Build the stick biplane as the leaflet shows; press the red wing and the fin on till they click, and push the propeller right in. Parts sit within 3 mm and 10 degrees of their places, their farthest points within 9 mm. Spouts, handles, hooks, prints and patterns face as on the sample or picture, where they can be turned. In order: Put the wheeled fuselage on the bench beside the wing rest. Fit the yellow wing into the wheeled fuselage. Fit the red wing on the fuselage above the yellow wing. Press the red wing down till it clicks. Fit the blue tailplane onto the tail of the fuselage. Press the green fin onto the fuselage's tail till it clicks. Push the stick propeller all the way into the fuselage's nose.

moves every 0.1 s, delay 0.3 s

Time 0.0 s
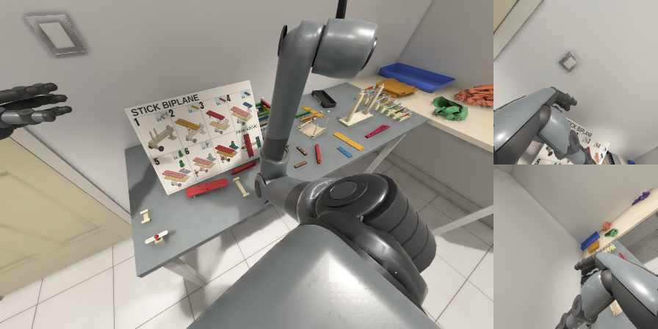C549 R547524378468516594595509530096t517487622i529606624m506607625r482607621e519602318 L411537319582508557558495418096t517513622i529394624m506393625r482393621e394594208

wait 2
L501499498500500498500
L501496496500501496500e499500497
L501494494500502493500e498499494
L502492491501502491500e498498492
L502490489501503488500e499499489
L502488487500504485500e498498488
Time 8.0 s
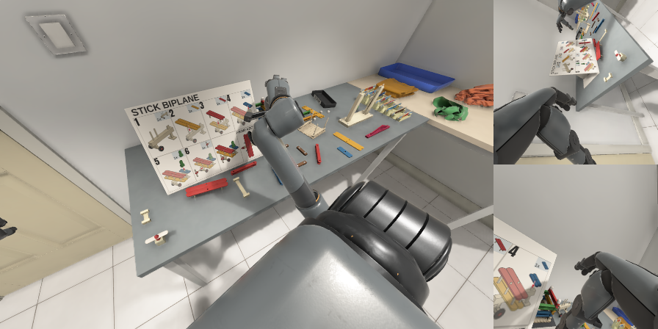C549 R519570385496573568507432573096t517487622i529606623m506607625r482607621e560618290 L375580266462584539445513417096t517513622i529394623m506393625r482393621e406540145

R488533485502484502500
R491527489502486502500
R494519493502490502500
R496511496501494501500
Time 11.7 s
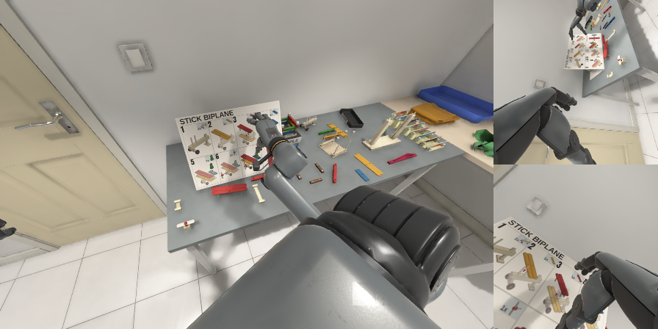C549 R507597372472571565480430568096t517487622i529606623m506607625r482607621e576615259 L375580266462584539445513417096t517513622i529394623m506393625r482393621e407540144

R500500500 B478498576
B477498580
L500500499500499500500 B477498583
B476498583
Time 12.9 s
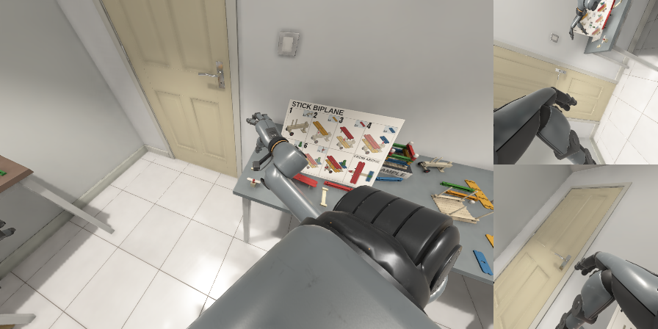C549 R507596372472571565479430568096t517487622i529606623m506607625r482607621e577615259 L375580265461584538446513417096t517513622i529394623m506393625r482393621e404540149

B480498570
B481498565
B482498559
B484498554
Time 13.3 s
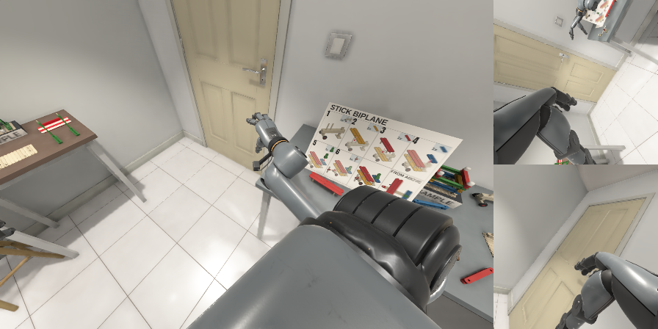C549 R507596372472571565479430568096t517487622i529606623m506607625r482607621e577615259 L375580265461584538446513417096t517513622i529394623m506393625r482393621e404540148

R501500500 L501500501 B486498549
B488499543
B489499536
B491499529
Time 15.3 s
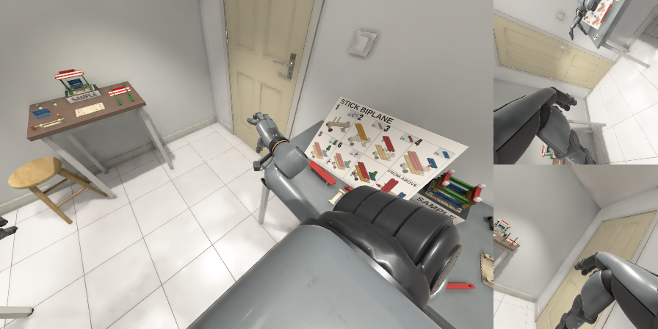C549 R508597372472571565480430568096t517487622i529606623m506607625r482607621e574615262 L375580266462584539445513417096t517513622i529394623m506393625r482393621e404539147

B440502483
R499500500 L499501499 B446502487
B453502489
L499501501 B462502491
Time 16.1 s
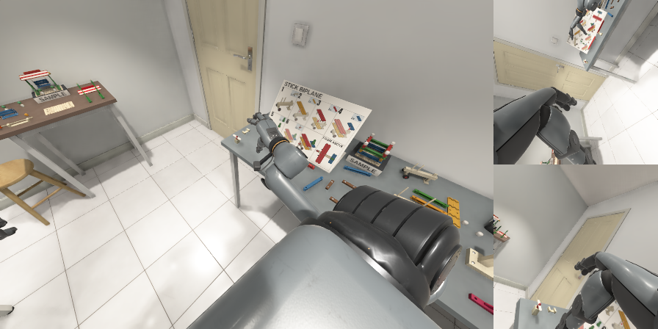C549 R507596372472570565480429568096t517487622i529606623m506607625r482607621e575615261 L375580266462584539445513417096t517513622i529394623m506393625r482393621e405540146

B504501489
B505501477
B507501465
R502500500 L502499501 B509501456
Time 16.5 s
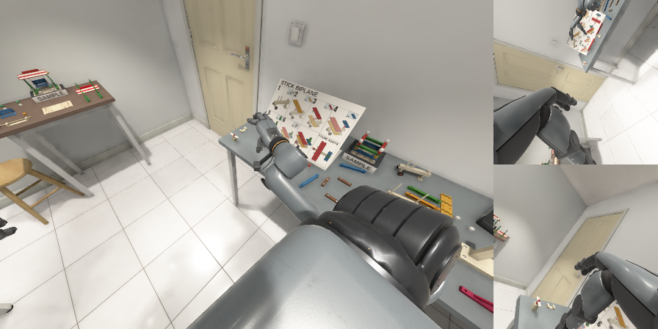C549 R508596372472571565480429568096t517487622i529606623m506607625r482607621e576615260 L375580266462584539445513417096t517513622i529394623m506393625r482393621e407540144

B511501449
B513500442
R500500501 B515500435
R501500500 L500500501 B516500428
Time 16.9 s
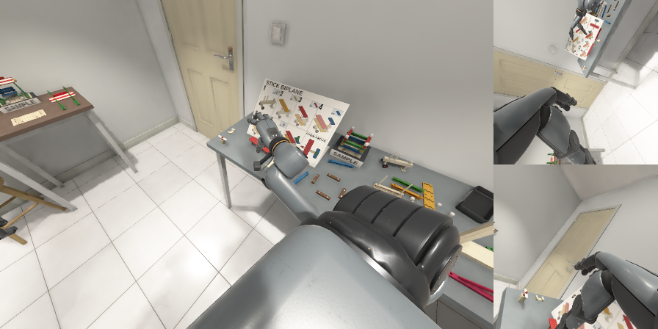C549 R508596372472571565480429568096t517487622i529606623m506607625r482607621e576615260 L375580266462584539445513417096t517513622i529394623m506393625r482393621e408540143

B517500423
B518500418
B519499414
R501500500 B520499411
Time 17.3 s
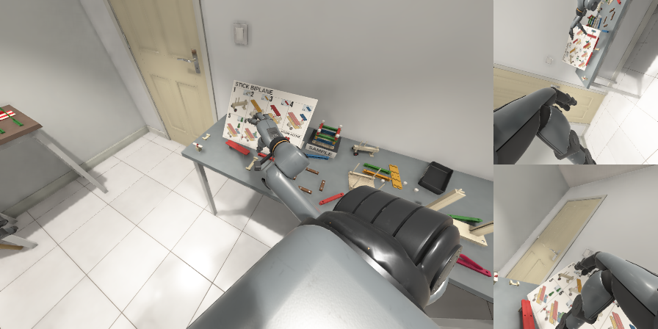C549 R508596372472571565480429568096t517487622i529606623m506607625r482607621e576615261 L375581266462584539445513417096t517513622i529394623m506393625r482393621e409540141

L501500501 B520499410
B520499412
B520499412
B519499415
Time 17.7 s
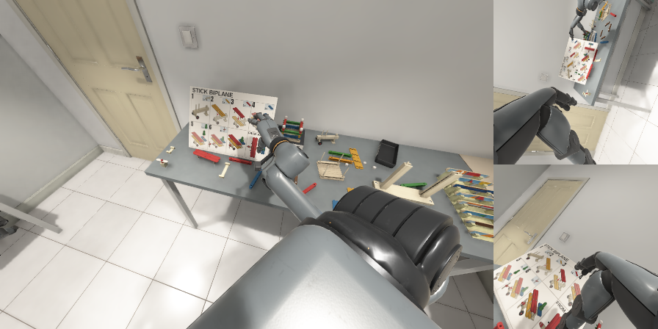C549 R508596372472571565480429568096t517487622i529606623m506607625r482607621e576615260 L375581266462584539445513417096t517513622i529394623m506393625r482393621e409539141

B518499419
R500500500 B517499424
B515499431
L500499499 B514499438
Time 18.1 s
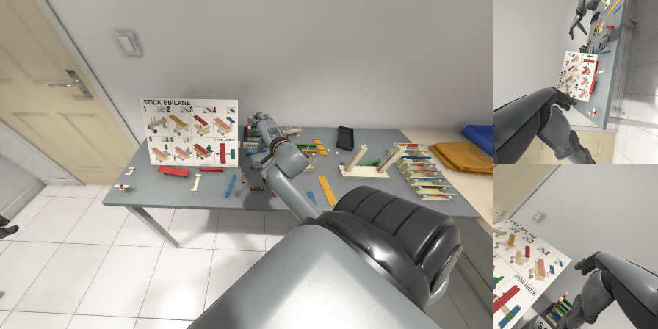C549 R508596372472571565479430568096t517487622i529606623m506607625r482607621e576615260 L375581267462584539445513417096t517513622i529394623m506393625r482393621e409539141

B512499447
B510499456
R499499500 L500500499 B508500465
L500500498 B506500475
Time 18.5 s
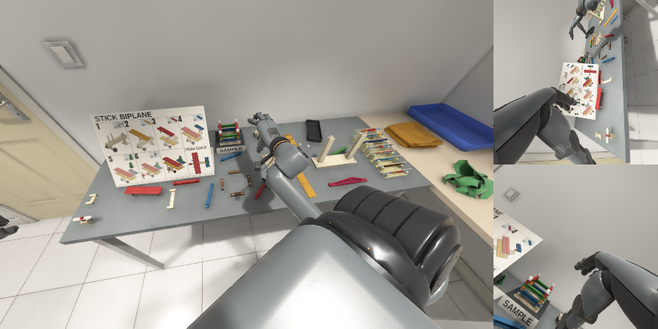C549 R508597372472571565480430568096t517487622i529606623m506607625r482607621e576615260 L375580266462584539445513417096t517513622i529394623m506393625r482393621e408539142

R499500499 B504500486
R499500499 L500500498 B502500495
hold
hold
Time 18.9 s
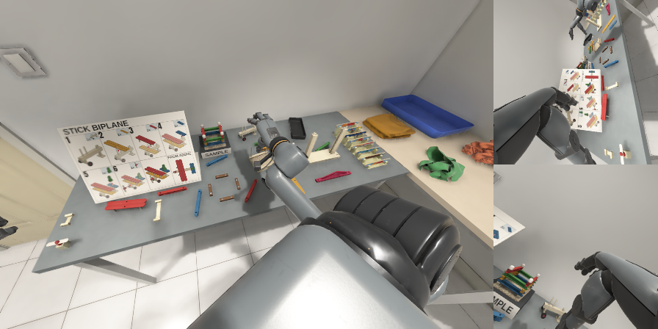C549 R508597372472571565480430568096t517487622i529606623m506607625r482607621e576615259 L375580266462584539445513417096t517513622i529394623m506393625r482393621e407540144

hold
hold
hold
hold
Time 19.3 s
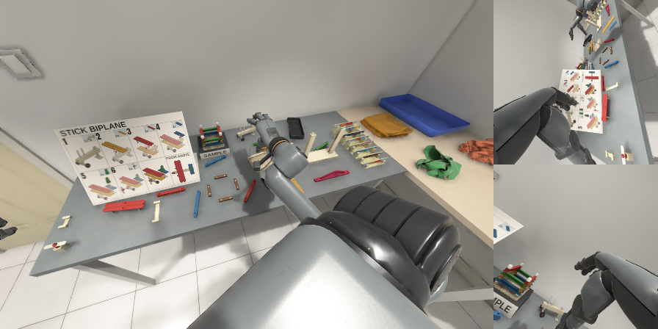C549 R507596372472571565480429568096t517487622i529606623m506607625r482607621e576615259 L375581266462584539445513417096t517513622i529394623m506393625r482393621e406540145

hold
hold
hold
Rm500498500
Rm500481499r501490501
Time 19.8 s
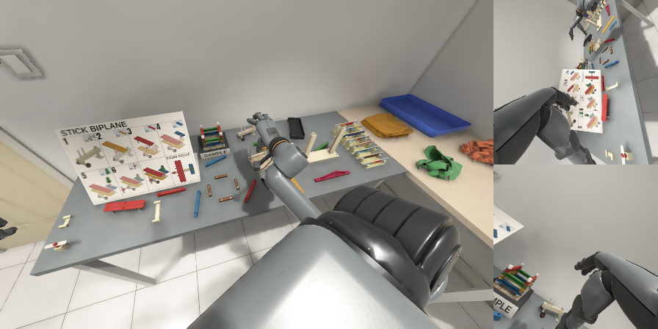C549 R507597372472571565480429568096t517487622i529606623m506607625r482607621e576615259 L375581266462584539445513417096t517513622i529394623m506393625r482393621e406540145

Rm500456486r504458495
Ri500499500m500444464r505437468
Rm500457457r504448448
Rm500481468r501475453
Rm500495486
Rm500499494r500500492
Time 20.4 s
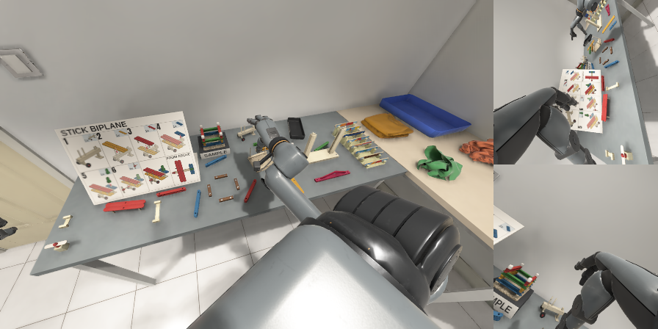C549 R507597372472571565480429568081t517487622i529606624m506563611r486565615e576615259 L375581266462584539445513417096t517513622i529394623m506393625r482393621e406540145

Ri500499501m500500495
R500501504499500499500t500506502i499489502
R499502510498500499500t500511502i498483500m500500498
R498504519496501497500t500512502i499486499
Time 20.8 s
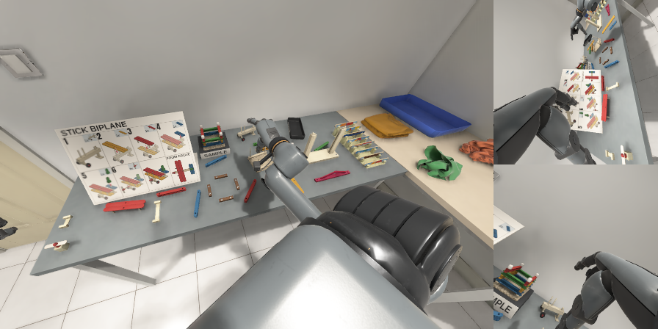C549 R507597372472571565480429568071t517487622i529605624m506544579r487540568e576615259 L375581266462584539445513417096t517513622i529394623m506393625r482393621e406540145

R496507529493501495500t500511500i499490493
R495510539490502494500t500510494i499490486
R495511547489502493500t500509491i499489486
R495511550488502492500t500511485i499490491
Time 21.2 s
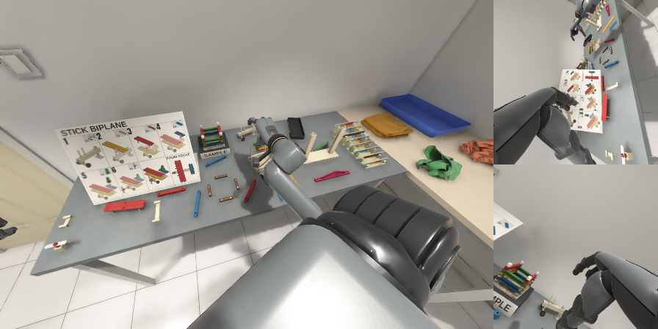C549 R507598377474573563478432570054t517497624i527589624m506544575r487540567e576616266 L375580266462584539445513417096t517513622i529394623m506393625r482393621e406540145

R495512551488502492500t500511488i499490497
R495513551488502492500t500511492i499494499
R494515550488502491500t500510497i499495500
R494517549488502491500t500505499i500496500
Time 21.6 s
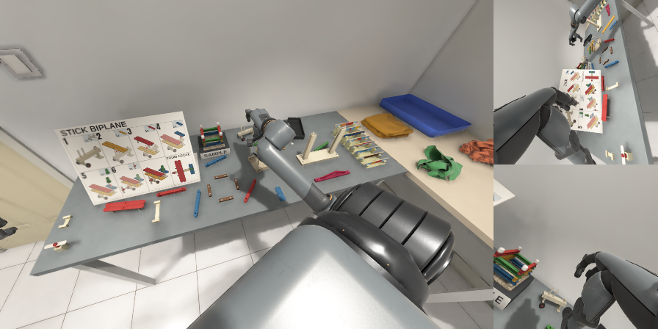C549 R505603395484585551474447580034t517510615i527576610m506544575r487540567e574613290 L375580266462584539445513417096t517513622i529394623m506393625r482393621e406540144

R495519548488502492500
R495523546488502492500t500501500
R495527543488502492500t500502500i500499500
R496530536489502493500t500503500
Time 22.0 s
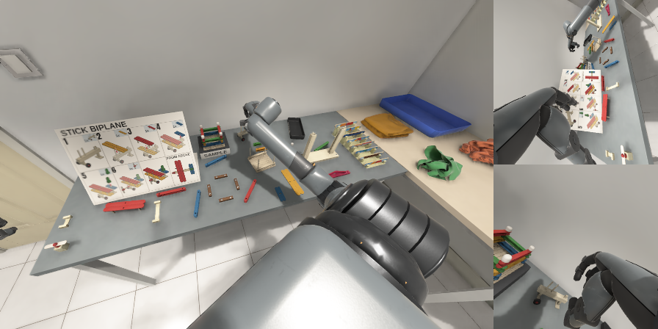C549 R503610416497594535470466589018t517522608i526568609m506544575r487540567e565605312 L375580266462584539445513417096t517513622i529394623m506393625r482393621e406540144

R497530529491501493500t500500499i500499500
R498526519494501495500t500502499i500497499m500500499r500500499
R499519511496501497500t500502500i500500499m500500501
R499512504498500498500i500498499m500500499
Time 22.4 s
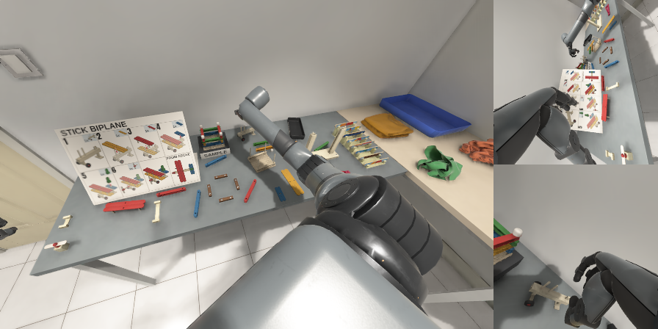C549 R502620434508598517471486595014t517524608i526566609m506544575r487540567e550595327 L375581266462584539445513417096t517513622i529394623m506393625r482393621e406540144

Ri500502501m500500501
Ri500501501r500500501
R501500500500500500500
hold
